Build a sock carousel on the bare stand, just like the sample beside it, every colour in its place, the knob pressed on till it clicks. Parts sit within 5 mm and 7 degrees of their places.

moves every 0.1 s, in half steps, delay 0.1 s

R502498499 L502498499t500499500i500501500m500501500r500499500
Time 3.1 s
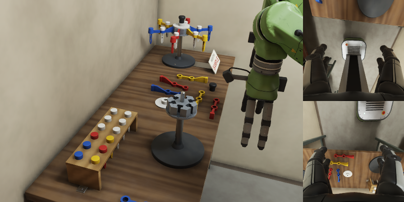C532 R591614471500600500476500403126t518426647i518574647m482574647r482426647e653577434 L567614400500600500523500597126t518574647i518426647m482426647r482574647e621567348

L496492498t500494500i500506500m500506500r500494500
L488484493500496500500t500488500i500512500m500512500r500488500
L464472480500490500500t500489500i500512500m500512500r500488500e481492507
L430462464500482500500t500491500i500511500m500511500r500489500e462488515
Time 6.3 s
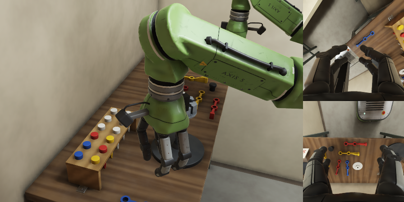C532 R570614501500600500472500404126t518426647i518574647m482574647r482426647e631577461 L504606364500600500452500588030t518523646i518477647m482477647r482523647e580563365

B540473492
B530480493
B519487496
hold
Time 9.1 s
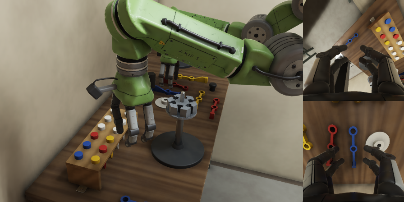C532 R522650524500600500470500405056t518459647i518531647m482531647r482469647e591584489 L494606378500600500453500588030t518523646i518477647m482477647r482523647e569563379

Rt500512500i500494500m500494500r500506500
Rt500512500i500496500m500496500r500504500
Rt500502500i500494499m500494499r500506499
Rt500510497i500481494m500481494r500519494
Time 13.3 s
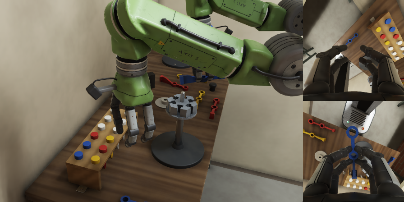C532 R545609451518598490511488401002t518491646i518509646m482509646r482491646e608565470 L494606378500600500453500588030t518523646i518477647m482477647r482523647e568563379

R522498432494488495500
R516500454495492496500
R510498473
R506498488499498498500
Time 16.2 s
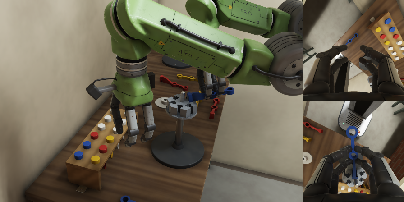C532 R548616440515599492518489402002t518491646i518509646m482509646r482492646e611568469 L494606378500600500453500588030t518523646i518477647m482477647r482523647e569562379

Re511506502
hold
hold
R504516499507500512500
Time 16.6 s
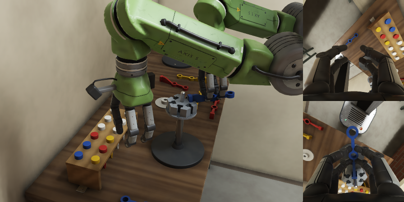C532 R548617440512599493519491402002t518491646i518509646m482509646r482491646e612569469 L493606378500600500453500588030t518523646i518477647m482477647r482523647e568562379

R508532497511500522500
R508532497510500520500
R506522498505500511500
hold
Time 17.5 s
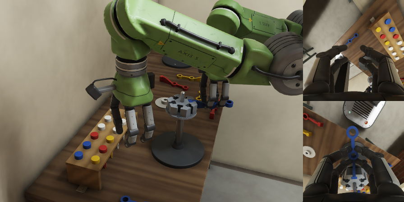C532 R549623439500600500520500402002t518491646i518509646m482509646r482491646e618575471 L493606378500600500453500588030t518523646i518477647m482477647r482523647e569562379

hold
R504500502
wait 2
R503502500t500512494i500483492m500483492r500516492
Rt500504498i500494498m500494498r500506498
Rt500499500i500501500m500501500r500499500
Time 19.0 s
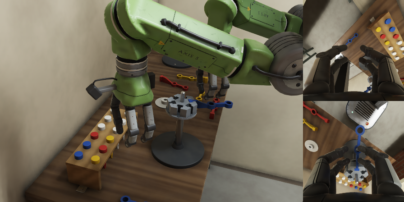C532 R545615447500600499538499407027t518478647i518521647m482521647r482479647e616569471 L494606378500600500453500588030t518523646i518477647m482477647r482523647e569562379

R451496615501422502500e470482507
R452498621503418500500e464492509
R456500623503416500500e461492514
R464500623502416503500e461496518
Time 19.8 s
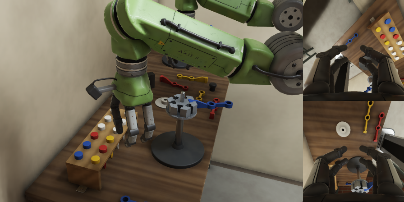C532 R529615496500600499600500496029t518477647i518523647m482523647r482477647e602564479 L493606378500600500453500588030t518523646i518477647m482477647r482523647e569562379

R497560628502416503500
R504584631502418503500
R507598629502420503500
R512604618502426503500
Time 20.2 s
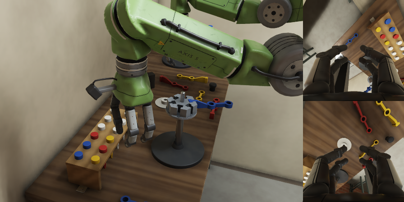C532 R528629522501600499586500552029t518477647i518523647m482523647r482477647e595566488 L493606378500600500453500588030t518523646i518477647m482477647r482523647e569563379

R512600601502436503500
R509582570504456502500
R505558541504474502500
R503532518502488503500
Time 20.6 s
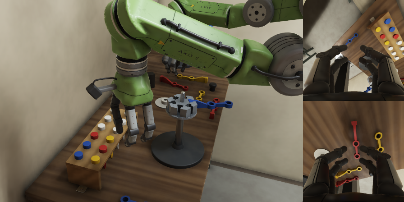C532 R530648541501600499559500581029t518477647i518523647m482523647r482477647e590569497 L493606379500600500453500588030t518523646i518477647m482477647r482523647e569563379

R501514504502496503500
hold
R500500497
hold
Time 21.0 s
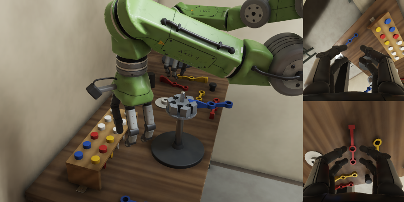C532 R530651542500600500556500583029t518477647i518523647m482523647r482477647e590570497 L494606379500600500453500588030t518523646i518477647m482477647r482523647e569563379

hold
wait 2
R500498497
hold
hold
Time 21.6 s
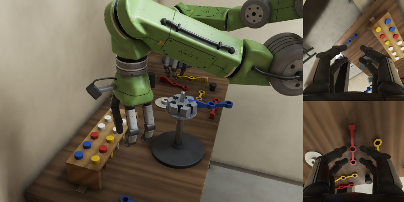C532 R530651542500600500556500583029t518477647i518523647m482523647r482477647e590570497 L494606379500600500453500588030t518523646i518477647m482477647r482523647e569563379

hold
R503502498t500505500i500494500m500495500r500505500
R502508496
R501522494t500505500i500494500m500495500r500505500
R501536494t500505500i500494500m500494500r500505500
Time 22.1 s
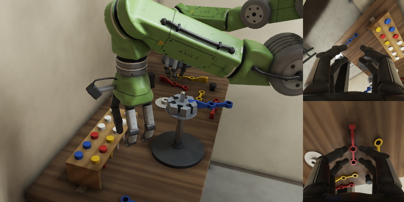C532 R530652541500600500556500583020t518482647i518518647m482519647r482481647e590570497 L494606379500600500453500588030t518523646i518477647m482477647r482523647e569563379

R502544496t500505500i500494500m500495500r500505500
R502540499t500505500i500494500m500494500r500505500
R502528499t500505500i500494500m500494500r500505500
R503516500t500505500i500494500m500494500r500505500
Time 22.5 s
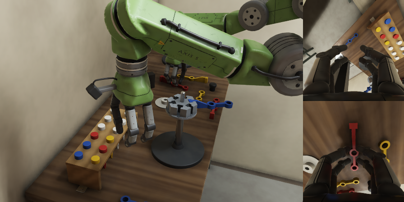C532 R529661541500600500556500583008t518488647i518512647m482513647r482486647e589573498 L493606379500600500453500588030t518523646i518477647m482477647r482523647e569563379

Rt500505500i500494500m500494500r500505500
Rt500500499i500499500m500497500r500503500
R503504498t500507497i500490496m500491496r500509496
R503504498t500513494i500482490m500483491r500517491
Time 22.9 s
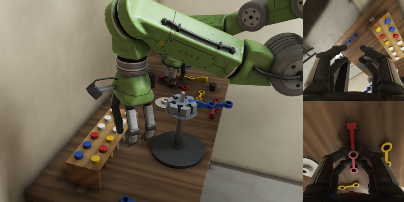C532 R529661541500600500556500583005t518488647i518509648m482510648r482489647e588573498 L494606378500600500453500588030t518523646i518477647m482477647r482523647e569563379

Rt500518491i500476486m500477487r500523487
Rr500522488
Rt500516492i500477488
R502496496m500479489
R502486493
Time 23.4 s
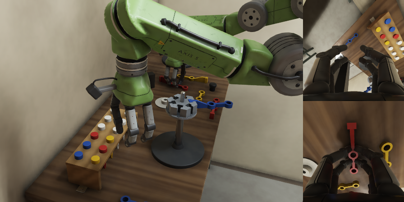C532 R529662541500600500556500583002t518490646i518508646m482508646r482491646e589573498 L494606379500600500453500588030t518523646i518477647m482477647r482523647e569563379

R500460480499506498500
R499434461497512500500
R496412426497522500500
R494400393494530499500
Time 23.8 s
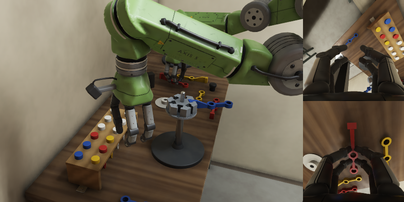C532 R529653536500600499561501579002t518490646i518508647m482509646r482491646e593571492 L493606379500600500453500588030t518523646i518477647m482477647r482523647e569563379

R490392371492536499500
R490390364490540497500
R489392359489540498500
R489394359490540500500
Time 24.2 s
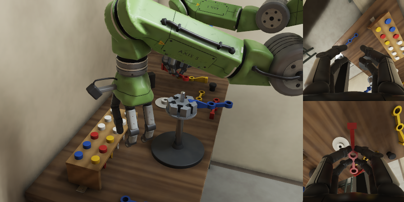C532 R527631510499600495579504561002t518490646i518508647m482509646r482491646e600567482 L494606378500600500453500588030t518523646i518477647m482477647r482523647e569563379

R490394361490542500500
R491394358490542500500e502488472 Le500498500
R491406358488540501500e494494475
R491424358488540501500
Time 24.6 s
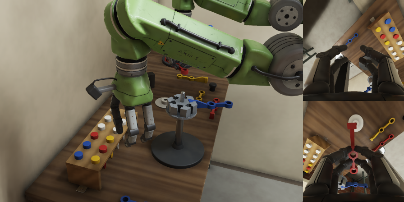C532 R525610481495599491593508535002t518490646i518508647m482509646r482491646e602565475 L493606378500600500453500588030t518523646i518477647m482477647r482523647e569562379

R492452360490542503500
R491476358491542504500
R491492358491540504500
R492496360491540504500e481518464 Le500498500
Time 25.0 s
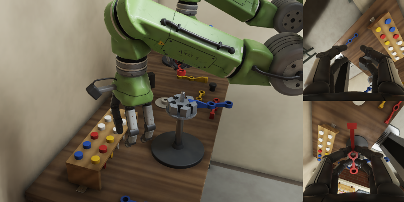C532 R523601452490599488599511507002t518490646i518508647m482509646r482491646e600568469 L493606378500600500453500588030t518523646i518477647m482477647r482523647e569562379

R493498364491540504500
R494498373492538506500
R494498390495532506500
R495498412496526505500
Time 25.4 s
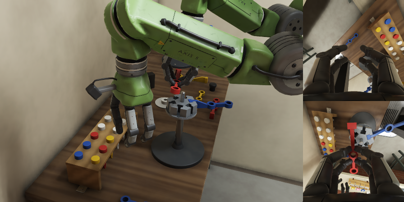C532 R521601426483598487597514479002t518490646i518508647m482509646r482491646e596570461 L493606378500600500453500588030t518523646i518477647m482477647r482523647e569562379

R497502435495518504500
R499512458495512504500
R502530479
R502542493498502501500
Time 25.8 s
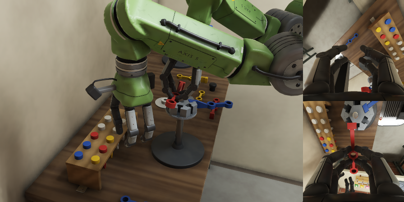C532 R520603413480597488593516468002t518490646i518508647m482509646r482491646e594572457 L493606378500600500453500588030t518523646i518477647m482477647r482523647e569562379

R503542500
R503530500
R503516500
hold
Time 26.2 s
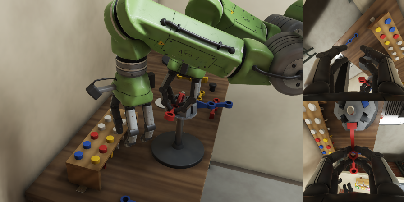C532 R520611413480597488593515467002t518490646i518508647m482509646r482491646e596575457 L493606378500600500453500588030t518523646i518477647m482477647r482523647e569562379

hold
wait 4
R502498503
hold
hold
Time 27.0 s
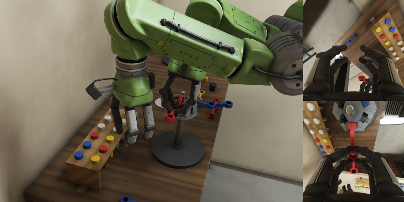C532 R520611413479597488593516467002t518490646i518508647m482509646r482491646e596576457 L493606378500600500453500588030t518523646i518477647m482477647r482523647e569562379

hold
hold
R503500500500502500500
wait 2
R501500502499500498500
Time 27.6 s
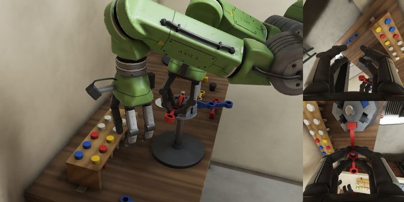C532 R520611413479597488593515466002t518490646i518508647m482509646r482491646e596576457 L493606378500600500453500588030t518523646i518477647m482477647r482523647e569562379

hold
hold
hold
R503502500
R504504499
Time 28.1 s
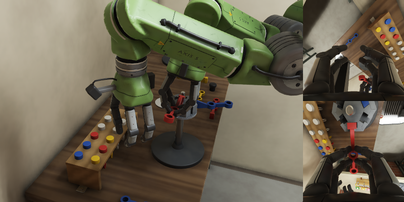C532 R520612413480597487593515466002t518490646i518508647m482509646r482491646e595576457 L493606378500600500453500588030t518523646i518477647m482477647r482523647e569562379

R504506499
R504506502
R505506504
R508506504502500499500
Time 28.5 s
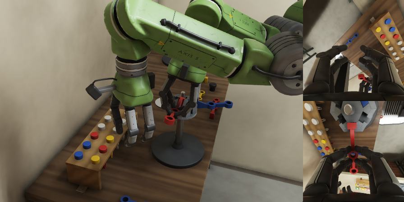C532 R520613413480597487593514466002t518490646i518508647m482509646r482491646e596576458 L493606378500600500453500588030t518523646i518477647m482477647r482523647e569562379

R504512502507500490500
R499518498511498482500
R499516498509500486500
R500506500505500494500
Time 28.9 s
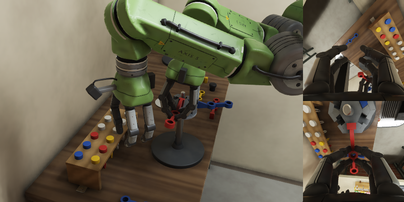C532 R520616413488599493594509468002t518490646i518508647m482509646r482491646e591574455 L493606378500600500453500588030t518523646i518477647m482477647r482523647e569562379

hold
hold
R504498502
hold
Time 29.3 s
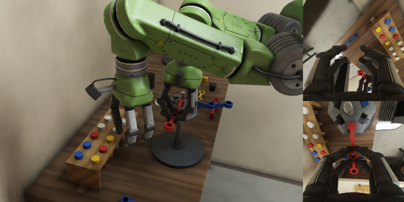C532 R520616413489599494594508468002t518490646i518508647m482509646r482491646e591573454 L493606378500600500453500588030t518523646i518477647m482477647r482523647e569562379

R501508502504500495500
R497524500510500483500
R496532498512500479500
R499526498508500487500
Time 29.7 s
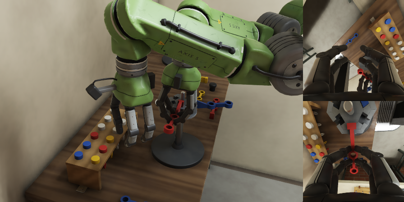C532 R519620412497600498595502468002t518490646i518508647m482509646r482491646e586571451 L494606378500600500453500588030t518523646i518477647m482477647r482523647e569562379

R500514500504500495500
R504504502
R504500502
hold
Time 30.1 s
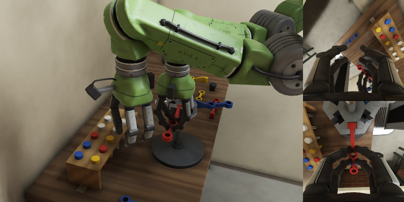C532 R519623412501600501595499468002t518490646i518508647m482509646r482491646e585570451 L493606378500600500453500588030t518523646i518477647m482477647r482523647e569562379

hold
hold
R501500502t500512495i500482491m500484493r500516493
Rt500504498i500494497m500494498r500506498
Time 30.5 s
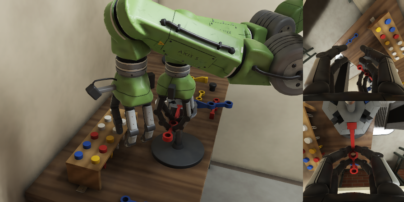C532 R519623412501600501595499468002t518490646i518508647m482509646r482491646e585570451 L493606378500600500453500588030t518523646i518477647m482477647r482523647e569562379

Rt500499500i500501500m500501500r500499500
R504496502t500499500i500501500
R503490500t500498500i500501500m500501500r500499500
R501480502t500498500i500502500m500502500r500498500
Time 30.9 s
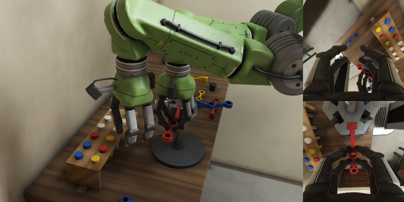C532 R519622412501600501595499468007t518488647i518511647m482511647r482488647e585570451 L493606378500600500453500588030t518523646i518477647m482477647r482523647e569562379

R501458509t500494500i500507500m500506500r500494500
R499436523t500489500i500512500m500512500r500488500
R492422553t500491500r500490500
R485424588
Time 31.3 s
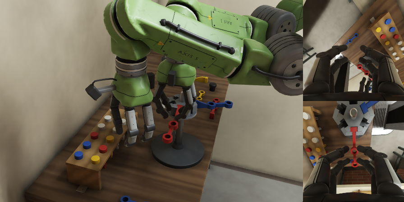C532 R518611417500600501595500468026t518478647i518520647m482520647r482479647e584566452 L493606378500600500453500588030t518523646i518477647m482477647r482523647e569562379

R483444619500500500500
R484468638
R490486646
R499496644
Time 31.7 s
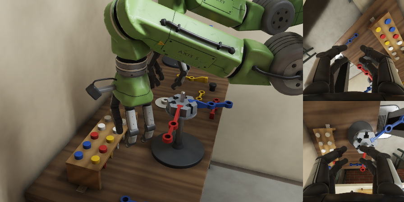C532 R514603443500600500595500468030t518477647i518523647m482523647r482477647e586562463 L493606378500600500453500588030t518523646i518477647m482477647r482523647e569562379

R513506637
R525516633502502499500
R540538627
R555562623
